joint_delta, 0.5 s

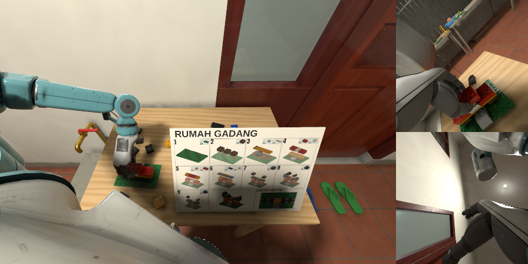R joints -11 15 23 140 -30 40 30, 377 -242 430, 90 21 38, -43 54 72, 96, tips 15 -12 123, 21 106 124, 4 106 125. L joints 89 79 -113 116 107 -81 -125, 249 361 78, 0 0 -100, 91 42 0, 26, tips 15 -27 124, 22 -67 125, 4 -68 125. Torso joints 280. Base. Head 29 52. Camera 145 36 586, 55 30 -78, 48 -88 0

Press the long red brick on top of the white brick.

Ri500500500m500500500 L499496501494502500498485t503472490i499518494m500509497
